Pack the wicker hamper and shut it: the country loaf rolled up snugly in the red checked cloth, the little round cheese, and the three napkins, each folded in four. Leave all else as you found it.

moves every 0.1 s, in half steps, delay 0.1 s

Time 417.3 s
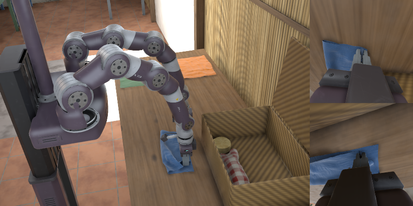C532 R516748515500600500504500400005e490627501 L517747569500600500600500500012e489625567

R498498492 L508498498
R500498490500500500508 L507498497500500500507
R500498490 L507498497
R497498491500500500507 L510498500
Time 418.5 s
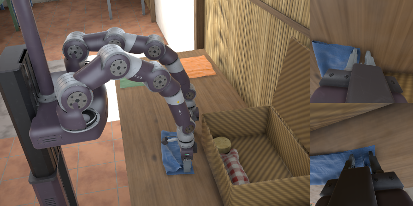C532 R517749509499600500504500400044e491627498 L525747570500600500600500500026e489629567

R497490498 L503486502
R498482499500500500503 L501476506500500500504
R500474500 L498468506
R497470501 L494464508500500500504
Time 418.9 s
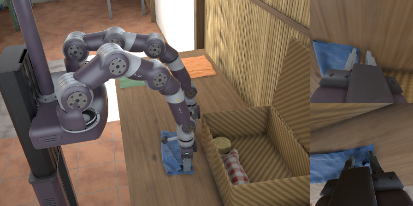C532 R517746509499600500504500400047e491625498 L526743570500600500600500500030e489628568

R496468499 L490460515500502500500
R496466499 L481456521500506500505
R494462498 L472452527500508500500
R491458499 L462448530500510500505
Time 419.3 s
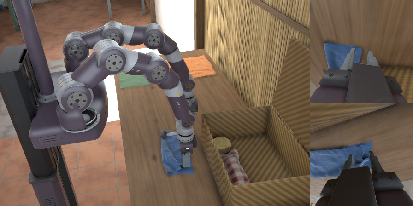C532 R516739509499600500504500400047e490619497 L524735574500600500600500497040e489618570

R491458499 L460448533500510500500
R491460499 L457450534500512500504
R494462498 L458454532499512502500
R494468498 L462460527501510503500
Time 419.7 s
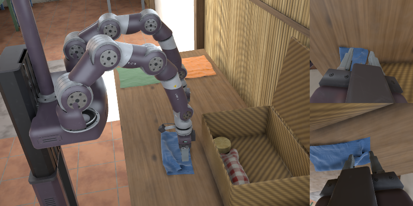C532 R515730509500600500504500400047e488608497 L514723582501600500599499488049e485602577

R494476498 L471470521502508501500
R497484498 L481480514
R497492498 L489490505
hold
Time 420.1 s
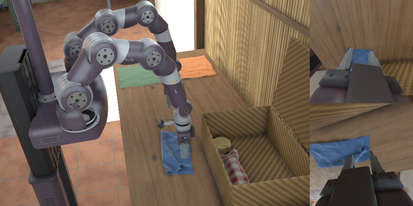C532 R514726509499600500504500400047e487605497 L510718585501600500599500484049e483597579

hold
L498498499500502500500
hold
hold
hold
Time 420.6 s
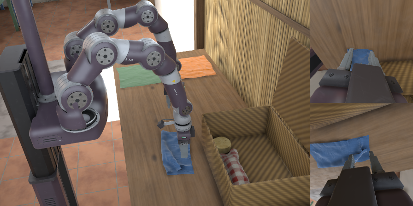C532 R514726509499600500504500400047e487605497 L510718585500600500599500483049e483597579

hold
hold
R499498502
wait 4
R497500498501498498500
R497500498501494498500
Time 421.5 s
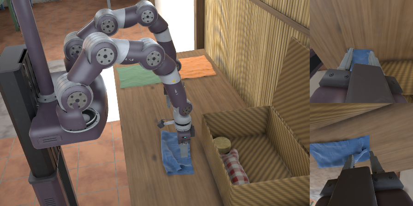C532 R514726509499600500504500400047e487605497 L510719585500600500599500483049e483597579

R497502498500490500500
R498502499500486500500
R497504501500484500500
R496506499500480500500
